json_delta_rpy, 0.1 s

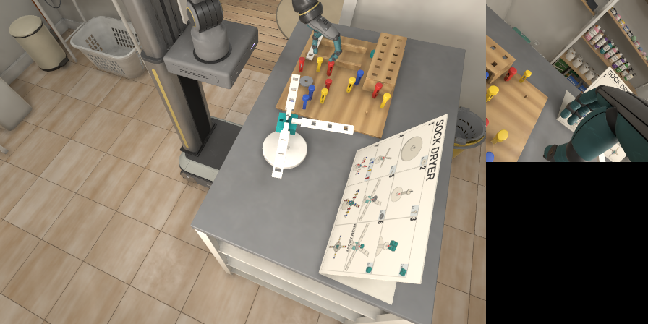R 488 -55 1098, 2 -3 -100, 98 -19 2, 41, tips 12 12 105, 18 66 105, 3 66 106. Base. Camera 595 -787 1717, -26 43 -87, 91 40 -7

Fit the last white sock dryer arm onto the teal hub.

{"arm": {"position": {"x": -4.9, "y": 21.1, "z": -10.1}, "rotation": {"roll": 0.2, "pitch": -0.1, "yaw": 0.4}}}
